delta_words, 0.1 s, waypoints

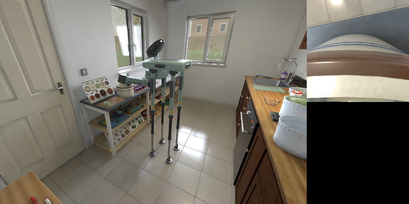R -364 626 1759, 7 100 -6, -66 0 -75, 56. Base. Camera 1467, 0 41 91, 100 1 0

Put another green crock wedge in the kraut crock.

R right 0 tipaway 0 open 2 B500500500
